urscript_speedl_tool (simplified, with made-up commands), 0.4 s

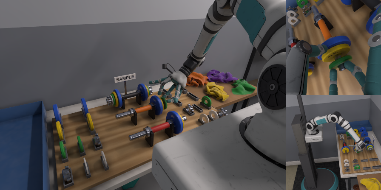R 112 430 739, -64 68 -34, 60 73 32, 51, tips 0 -33 147, 109 -35 132, 20 27 147, -20 27 147, -113 -36 129. Base. Camera 561, 1 50 87, 100 -1 0

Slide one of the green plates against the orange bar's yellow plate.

speedl(in_tool([0.000, -0.028, 0.027, 0.00, 0.00, 0.00]), a=5)
rq_move(173)
set_thumb([0.000, 0.000, 0.000])
set_index([0.002, -0.002, -0.001])
set_middle([0.000, 0.000, 0.000])
set_ring([0.000, 0.000, 0.000])
set_little([0.000, 0.000, 0.000])
set_base([0.000, 0.000, 0.000])
